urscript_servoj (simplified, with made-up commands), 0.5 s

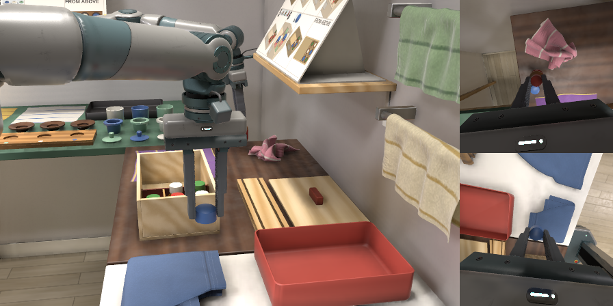R joints 122 60 -125 103 -76 81 -52, 571 -420 163, 0 0 -100, -100 1 0, 36. L joints 95 33 -100 65 92 -78 32, 792 302 105, 15 1 -99, 0 -100 -1, 29. Torso joints 625. Base. Camera 476 -1122 532, 18 92 -35, 98 -19 0
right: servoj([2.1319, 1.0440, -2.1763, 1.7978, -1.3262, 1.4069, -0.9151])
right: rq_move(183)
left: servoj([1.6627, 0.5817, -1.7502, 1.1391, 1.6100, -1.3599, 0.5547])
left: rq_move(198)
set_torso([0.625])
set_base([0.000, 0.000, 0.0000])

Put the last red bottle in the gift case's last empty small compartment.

right: servoj([2.1327, 1.0442, -2.1761, 1.7973, -1.3259, 1.4078, -0.9157])
right: rq_move(195)
left: servoj([1.7643, 0.6575, -1.7455, 1.4955, 1.6140, -1.4287, 0.8285])
left: rq_move(211)
set_base([0.000, 0.000, 0.0006])
